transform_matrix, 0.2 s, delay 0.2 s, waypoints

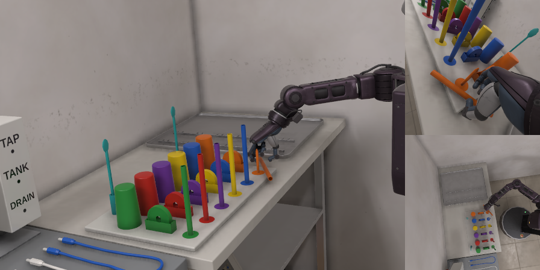R 562 -29 30, -8 7 -99, 61 79 0, 14, tips 14 21 90, 14 59 91, 5 36 63, -8 34 55, -18 32 50. Base. Camera -415 994 555, 74 -61 -29, -66 -75 -9
matrix: -0.790 0.608 -0.080 0.562 0.604 0.794 0.066 -0.029 0.104 0.003 -0.995 0.030; gripper: 0.014; thumb: 0.014 0.021 0.090; index: 0.014 0.059 0.091; middle: 0.005 0.036 0.063; ring: -0.008 0.034 0.055; little: -0.018 0.032 0.050
base: 0.000 0.000 0.000

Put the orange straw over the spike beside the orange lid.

matrix: -0.790 0.607 -0.080 0.560 0.604 0.794 0.065 -0.028 0.103 0.003 -0.995 0.020; gripper: 0.015; index: 0.014 0.058 0.092; ring: -0.008 0.034 0.056; little: -0.018 0.032 0.049
